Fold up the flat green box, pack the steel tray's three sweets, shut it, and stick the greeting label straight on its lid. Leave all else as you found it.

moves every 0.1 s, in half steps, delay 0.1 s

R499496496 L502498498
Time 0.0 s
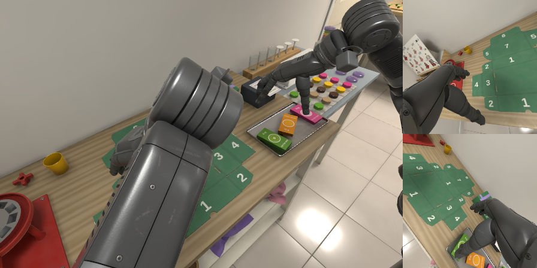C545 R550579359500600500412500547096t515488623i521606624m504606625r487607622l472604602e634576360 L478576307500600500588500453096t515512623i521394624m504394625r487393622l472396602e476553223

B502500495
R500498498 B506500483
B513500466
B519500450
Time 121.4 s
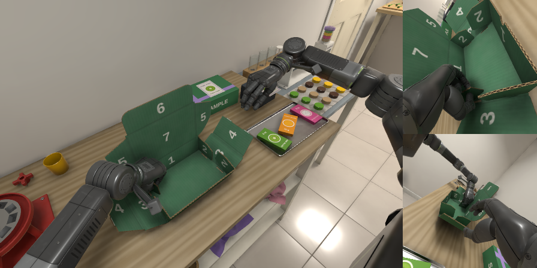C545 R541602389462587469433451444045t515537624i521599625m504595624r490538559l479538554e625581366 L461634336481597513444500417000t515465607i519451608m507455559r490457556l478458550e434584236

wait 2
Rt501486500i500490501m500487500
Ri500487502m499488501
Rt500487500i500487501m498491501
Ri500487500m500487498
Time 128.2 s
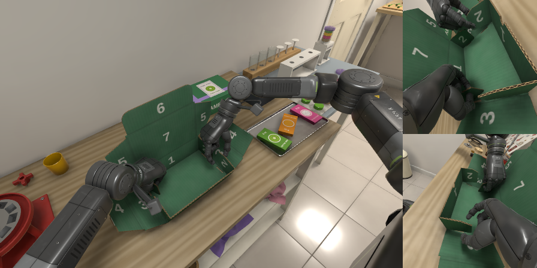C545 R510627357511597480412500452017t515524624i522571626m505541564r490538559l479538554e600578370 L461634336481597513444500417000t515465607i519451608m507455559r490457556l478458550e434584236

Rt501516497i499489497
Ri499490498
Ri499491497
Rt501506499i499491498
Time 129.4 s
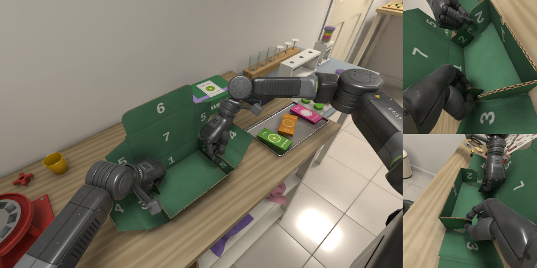C545 R510626357511597480412500452000t517547622i523558624m505541564r490538559l479538554e600578370 L461634336481597513444500417000t515465607i519451608m507455559r490457556l478458550e434584236

R500500500
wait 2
R496506505 L495522496
R494510508 L494520498
R491514511 L493518499
R491514511
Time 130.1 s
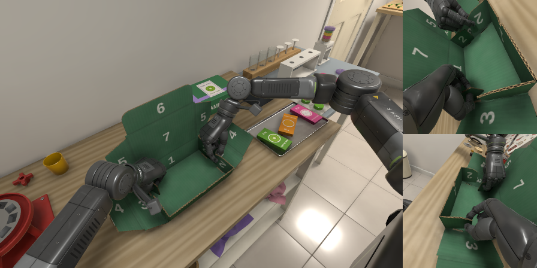C545 R509628358511597480412500452000t517547622i523558624m505541564r490538559l479538554e600579370 L461634336482597513444500417000t515465607i519451608m507455559r490457556l478458550e434584236

R492514509 L493516499
R494512508
R496510505
R497508503
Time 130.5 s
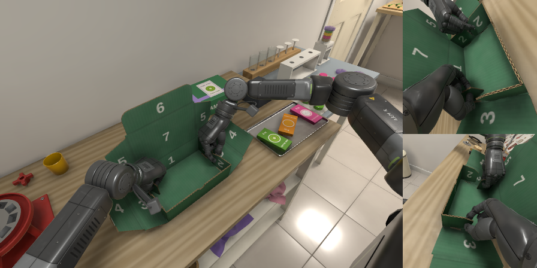C545 R508630359511597480412500452000t517547622i523558624m505541564r490538559l479538554e598580370 L461634336482597513444500417000t515465607i519451608m507455559r490457556l478458550e434584236

hold
hold
hold
R499504502 L494514501
L494510501
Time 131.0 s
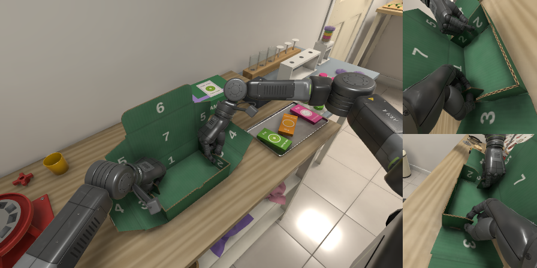C545 R507630360511597480412500452000t517547622i523558624m505541564r490538559l479538554e597581370 L461634336482598513444500417000t515465607i519451608m507455559r490457556l478458550e434584236

R499504502 L493506499
L494504498
R500502500 L496504499
hold
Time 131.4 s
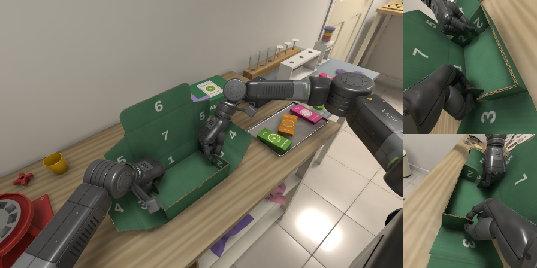C545 R507631360511597480412500452000t517547622i523558624m505541564r490538559l479538554e597581370 L460633336482598512444500417000t515465607i519451608m507455559r490457556l478458550e434584236

Rt499501499l501500500
Rt498501499
Rt498502499
Rt498507497l501500500 L498506499498500499500
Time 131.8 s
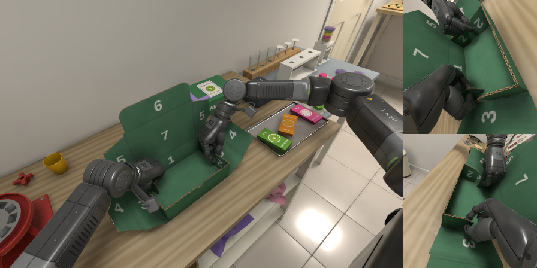C545 R507631360511597480412500452000t516544623i523556624m505541564r490538559l479538554e597581370 L460633336482598512444500417000t515465607i519451608m507455559r490457556l478458550e434584237

Rt500511496
Rt501516494 Lt503486492i502511492m500500502
Lt501496498i501503498m500500501
Lt500501500i500499500
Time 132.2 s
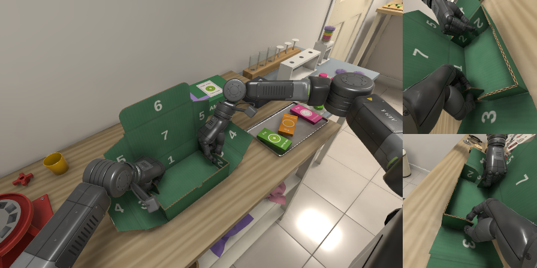C545 R507631360511597480413500451000t515543623i523554623m505541564r490538559l479538554e597581370 L460633336483598512444500417000t515465607i520451608m507454559r490457556l478458550e434584237

Lt500502500
Rt502505498l500500501 Lt500502500i499498501
Rt503508496l499500501 Lt500502500i499497501m500500501
Rt504510495 Lt501505499i499491500m500503504r500501502l500501502
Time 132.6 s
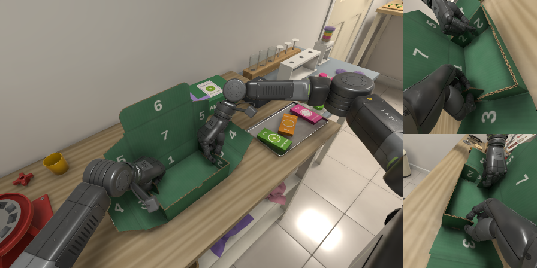C545 R507631360511597480413500451000t515544623i523555624m505541564r490538559l479538554e597581370 L460633336483598512444500417000t515467607i519450608m507454559r490457556l478458550e434584237

Rt505514494 Lt501511499i498486500m500503508r501503504l500501503
Rt505517493 Lt502512499i499487499m500503512r500502506l501502506
Rt505519492l501500500 Lt502510500m499500513r500501503l501501503
L498496499t501502500m499499509r500500502
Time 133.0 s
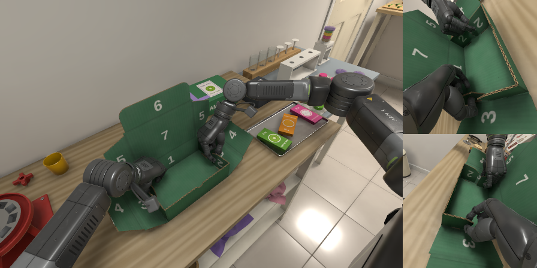C545 R507631360511597480413500452000t517544623i523555624m505541564r490538559l478538555e597581370 L460634336483598511444500417015t516477606i518436608m507458566r490460560l478460554e434584237

L500476497t500496500m500499504r500500502l500500502
L503452497t500493499
L509422489t500495500r500500502
L512404482500502497500r500500502l500500502e498456490
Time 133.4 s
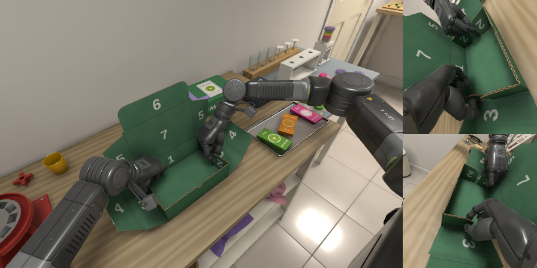C545 R507631360511597480413500451000t517545622i523557624m505541564r490538559l479538554e597581370 L460630336483598511444500417017t517477606i518433607m506457575r490460563l478460557e434582236

L504400470500510490500t500498500r500500502
L493408461501518483500t500498500r500500502
L480426455502524476500
L476444454502528473500l501501501
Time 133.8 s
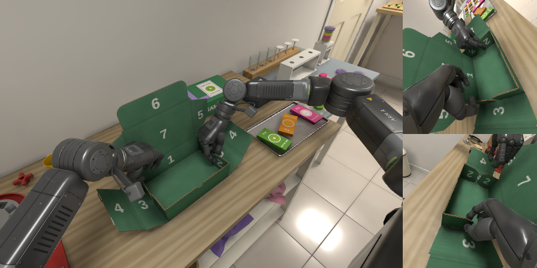C545 R507631360511597480413500451000t517546622i523557624m505541564r490538559l479538555e597581370 L460611330490599513439504421013t517473606i518433607m507457575r490460565l478460559e433576232

L468456450502528473500
Rt499503499 L459460446503526471500
Rt499504498 L444476436509520471500e496522458
Rt499505498 L428492427513514472500e496526445
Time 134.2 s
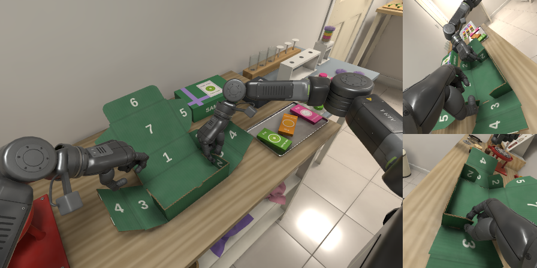C545 R507631360511597480412500452000t517545623i523556624m505541564r490538559l479538555e597581370 L455601320511598515427518434013t517473606i518433607m507457575r490460566l479461560e432579226

Rt500509496 L416506423516506474500e498530439
Rt502513495 L412514425518502476500e502532444
Rt503516493 L410516426519500477500e503528456
L421516432517500480500e504522467
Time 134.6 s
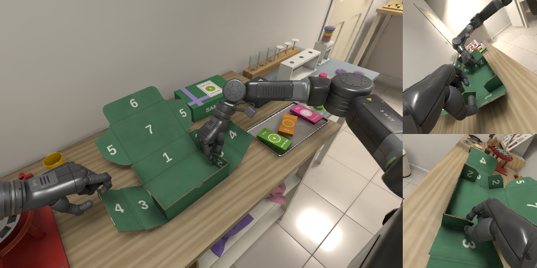C545 R507631360511597480412500452000t515543623i523554623m505541564r490538559l479538555e597581370 L439601306530592524429539442013t517473606i518433607m507457575r490460566l479461560e432585214

L453510459510500488500
hold
hold
hold
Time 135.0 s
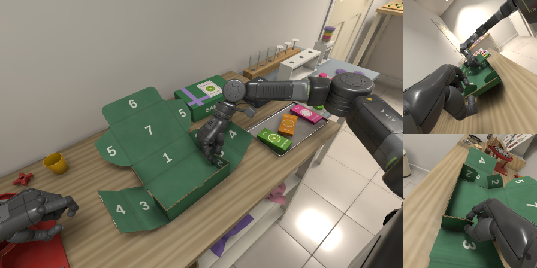C545 R507631360511597480412500452000t515544622i523555624m505541564r490538559l479538555e597581370 L428603297540586532433551445013t517473606i518433607m507457575r490460566l479461560e432588209

hold
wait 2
L504496498
hold
L504496498
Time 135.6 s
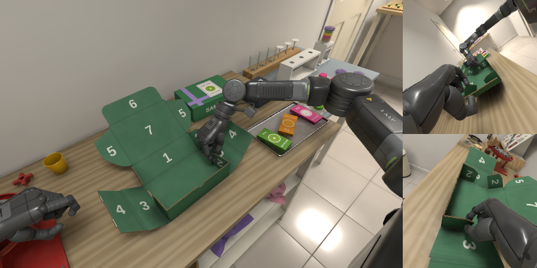C545 R507631360511597480412500452000t515544622i523555624m505541564r490538559l479538555e597581370 L428603297539586531433550445013t517473606i518433607m507457575r490460566l479461560e432588209

hold
hold
R503500500502500501500 L506498505497500503500
R503500500506500505500 L519494531494494513500
R503502500511500512500 L534490562490488525500
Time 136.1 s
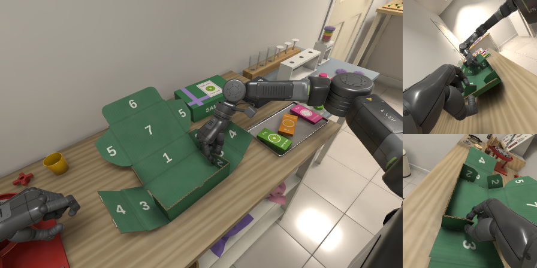C545 R507631360511597480412500452000t515544622i523555624m505541564r490538559l479538555e597581370 L429603297539587531433550445013t517473606i518433607m507457575r490460566l479461560e432588209

R504504498516500516500e526496500 L545488581489484532500
R506506499516502518500 L545490584489484532500
R505508497514502517500 L544496585489484532500e498468556
R505510497514500517500 L543504590489484532500e502466564
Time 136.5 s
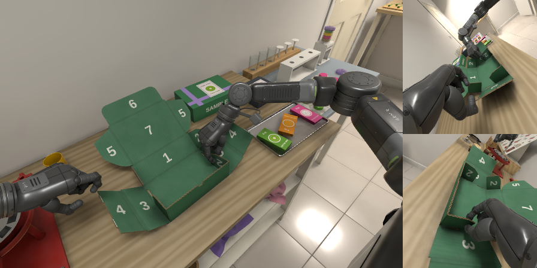C545 R507632360501599489412496452000t515545622i523555624m505541564r490538559l479538555e602580370 L435602312518595526431532435013t517473606i518433607m507457575r490460566l479461560e432584216

R505510497510500510500 L542516594489488532500e506470578
Rt503504499 L538530596490490531500e511478584
R503508500t504506498 L533540595493492528500
Rt506508498 L530548587495494525500
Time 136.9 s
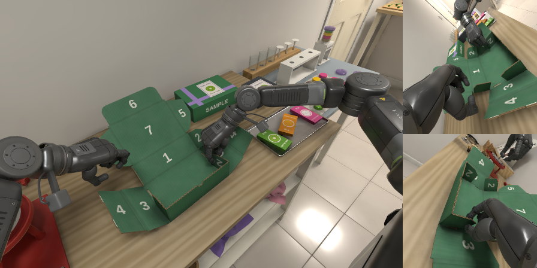C545 R507632360493600496412492452000t515545622i523555624m505541564r490538559l479538555e607581370 L442604328498598520432513428013t517473606i518433607m507457575r490460566l479461560e433578231

Rt507511497 L521564559496496517500
Rt508513496 L513574529498498509500
Rt508515495 L502566507
L500546500
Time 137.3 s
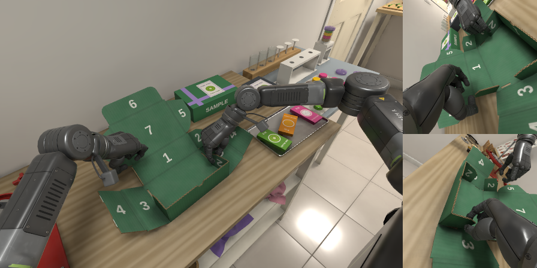C545 R507632360493600496413492452000t516545623i523556624m505541564r490538559l479538555e607581370 L446618343482597515434500425013t517473606i518433607m507457575r490460566l479461560e436579243

L500532497e500510497
L501528498
L501516498
hold
